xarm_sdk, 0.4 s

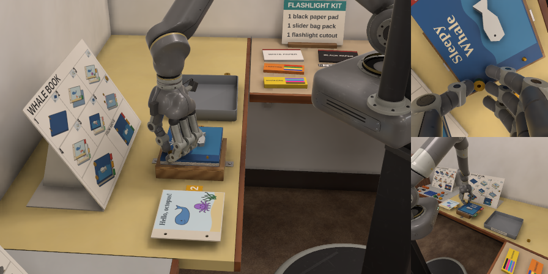R 339 445 80, 1 0 -100, -96 -27 -1, 18, tips 0 -21 176, 30 18 177, 0 20 177, -30 18 177. Base. Camera -636 1039 804, 69 -50 -52, -59 -81 -1
arm.set_servo_cartesian([339.4, 444.8, 80.0, -179.6, 0.1, -74.6])
arm.set_gripper_position(100)
arm.move_thumb(0.0, -21.5, 175.5)
arm.move_index(30.3, 18.2, 177.1)
arm.move_middle(0.0, 19.6, 177.4)
arm.move_ring(-30.3, 17.8, 177.2)
base.move(0.0, 0.0, 0.0)

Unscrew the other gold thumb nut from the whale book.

arm.set_servo_cartesian([338.3, 445.1, 78.8, -180.1, 0.3, -70.4])
arm.set_gripper_position(114)
arm.move_thumb(0.0, -23.4, 175.3)
arm.move_index(30.3, 20.2, 177.1)
arm.move_middle(0.0, 20.1, 177.5)
arm.move_ring(-30.3, 19.7, 177.1)
base.move(-0.1, 0.0, 0.0)
